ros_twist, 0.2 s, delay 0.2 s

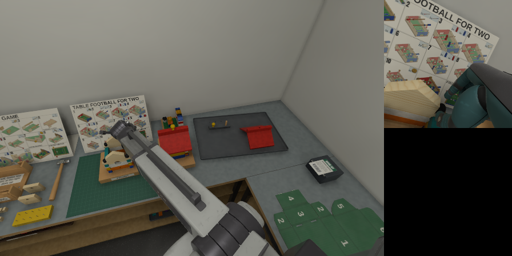R 755 47 166, 16 15 -98, 82 -56 5, 11, tips 15 26 122, 15 68 123, 6 36 87, -8 32 78, -18 32 70. Base. Head -36 46. Camera 19 125 912, 56 -40 -72, -58 -81 0

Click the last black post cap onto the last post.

twist: {linear: {x: 0.000, y: -0.002, z: -0.032}, angular: {x: 0.00, y: 0.00, z: 0.00}}
gripper: {position: 0.003}
thumb: {thumb_x: 0.000, thumb_y: 0.007, thumb_z: 0.000}
index: {index_x: 0.000, index_y: -0.007, index_z: -0.003}
middle: {middle_x: 0.000, middle_y: 0.000, middle_z: 0.000}
ring: {ring_x: 0.000, ring_y: 0.000, ring_z: 0.000}
little: {little_x: 0.000, little_y: 0.000, little_z: 0.000}
cmd_vel: {linear: {x: 0.000, y: 0.000}, angular: {z: 0.00}}
head: {pan: 0.00, tilt: 0.00}
